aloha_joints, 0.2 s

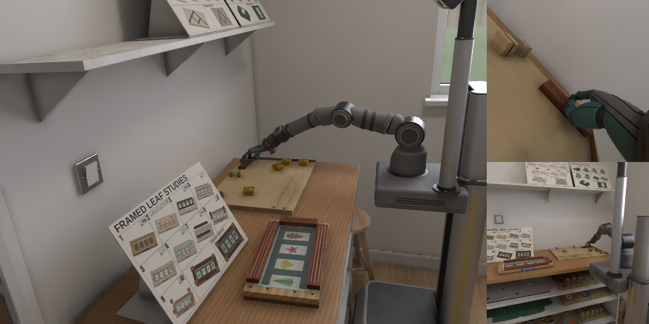R joints 7 71 -14 49 67 18 -62, 744 -112 6, 26 0 -96, 96 -2 26, 0, tips 27 66 79, 24 93 102, 4 34 54. Torso joints 558. Base. Camera 175 1564 702, 32 -88 -36, -95 -32 -7
[0.120, 1.232, -0.240, 0.849, 1.169, 0.313, -1.077, 0.00, 0.027, 0.066, 0.079, 0.024, 0.093, 0.102, 0.004, 0.034, 0.054, 0.558, 0.000, 0.000, 0.000]

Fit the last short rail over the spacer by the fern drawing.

[0.185, 1.119, -0.092, 1.044, 1.272, 0.230, -1.325, 0.01, 0.027, 0.065, 0.079, 0.024, 0.092, 0.102, 0.004, 0.034, 0.054, 0.558, 0.000, 0.000, 0.000]
